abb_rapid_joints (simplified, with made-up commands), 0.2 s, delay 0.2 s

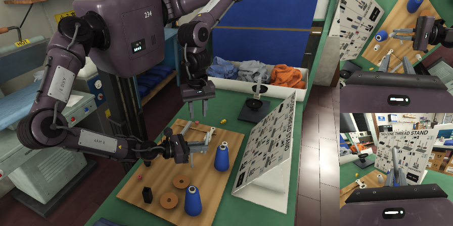R joints 45 51 -116 102 43 7 -130, 423 -45 180, 61 77 -16, 79 -62 1, 11. L joints 107 10 -110 109 -69 10 -34, 377 -11 291, 0 0 -100, -67 -75 0, 36. Torso joints 911. Base. Camera 750 -550 756, -57 59 -57, 76 64 -9
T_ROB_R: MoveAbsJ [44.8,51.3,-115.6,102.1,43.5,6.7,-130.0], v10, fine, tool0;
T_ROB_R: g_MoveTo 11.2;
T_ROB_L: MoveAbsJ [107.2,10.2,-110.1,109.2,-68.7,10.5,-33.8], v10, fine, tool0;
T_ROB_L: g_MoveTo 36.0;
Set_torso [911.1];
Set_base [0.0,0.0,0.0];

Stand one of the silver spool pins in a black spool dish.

T_ROB_R: MoveAbsJ [36.5,47.1,-114.1,97.2,56.1,11.6,-131.6], v200, fine, tool0;
T_ROB_R: g_MoveTo 0.0;
T_ROB_L: MoveAbsJ [105.6,5.3,-111.5,99.0,-67.9,11.9,-38.7], v300, fine, tool0;
Set_base [0.1,0.2,0.0];
